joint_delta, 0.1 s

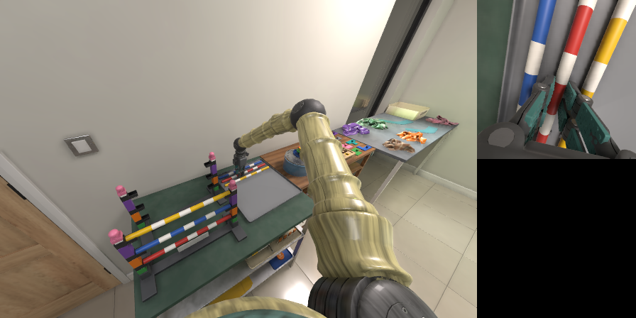R joints 111 38 25 74 -50 -50 -82, 855 -486 26, 0 1 -100, -100 -4 0, 17. Torso joints 678. Base. Camera 127 -46 744, 71 -42 -57, -51 -86 0

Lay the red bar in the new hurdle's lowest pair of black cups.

R525501497512500486506493 B500500500
